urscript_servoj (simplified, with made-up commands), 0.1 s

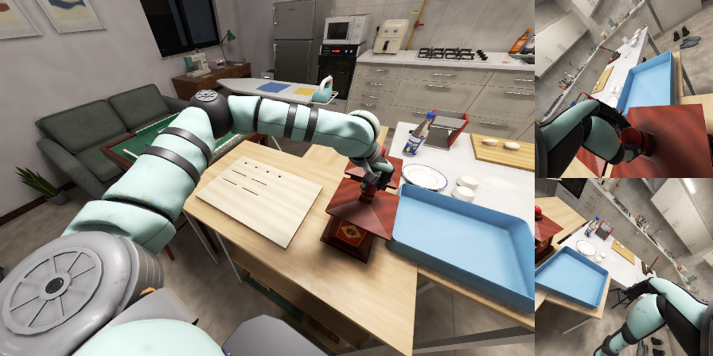R joints 93 103 -47 131 -129 120 -146, 379 -323 427, -1 0 -100, 92 -40 -1, 81, tips 13 -10 103, 18 89 104, 3 90 105. L joints 99 46 -84 96 93 -57 51, 541 7 244, 0 0 -100, -74 67 0, 24, tips 13 -19 104, 18 -57 105, 3 -55 105. Torso joints 258. Base. Head 33 38. Camera 123 45 609, 59 43 -69, 54 -84 -6
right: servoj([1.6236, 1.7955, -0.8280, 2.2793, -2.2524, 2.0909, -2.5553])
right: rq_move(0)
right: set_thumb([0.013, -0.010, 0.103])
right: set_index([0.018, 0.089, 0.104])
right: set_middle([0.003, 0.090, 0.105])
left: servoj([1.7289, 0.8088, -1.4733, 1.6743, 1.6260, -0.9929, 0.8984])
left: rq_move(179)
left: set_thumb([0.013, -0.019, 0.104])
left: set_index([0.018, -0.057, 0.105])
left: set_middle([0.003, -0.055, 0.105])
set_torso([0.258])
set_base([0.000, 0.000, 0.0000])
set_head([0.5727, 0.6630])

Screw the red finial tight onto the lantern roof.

left: servoj([1.6882, 0.8119, -1.4238, 1.6292, 1.7496, -0.9691, 0.6148])
left: rq_move(232)
left: set_thumb([0.015, -0.048, 0.094])
left: set_index([0.017, -0.039, 0.100])
left: set_middle([0.004, -0.047, 0.102])
set_base([0.000, 0.000, -0.0001])
set_head([0.5707, 0.6612])
